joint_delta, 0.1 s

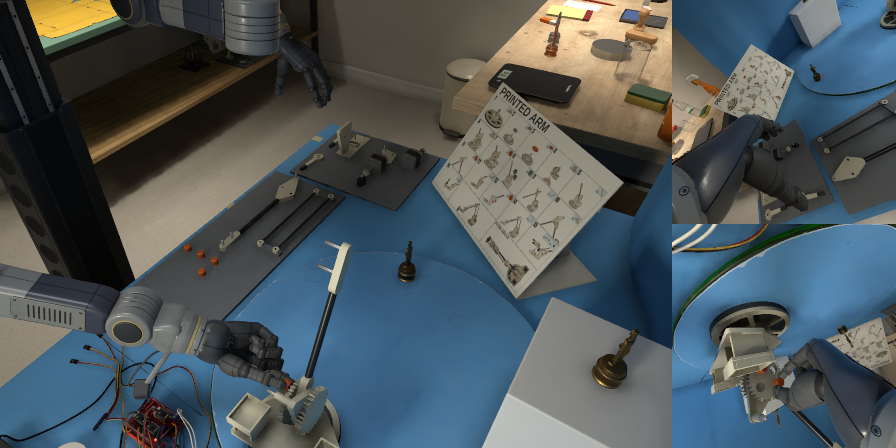R joints 55 46 -96 74 -142 10 61, 652 -192 127, 100 -5 0, 3 71 -70, 3, tips 15 34 125, 16 59 126, 7 45 63, -10 43 56, -22 42 51. L joints -4 91 100 127 -53 -102 -122, 316 392 252, 0 0 -100, -100 0 0, 96, tips 15 12 123, 21 -106 124, 4 -106 125, -13 -107 122, -28 -104 102. Torso joints 623. Base. Camera 947 -541 816, -38 66 -65, 87 49 -1

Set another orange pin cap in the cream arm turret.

R486508503487509494502498t502514496i502487495m500500500r500500500l500500500 B500500500
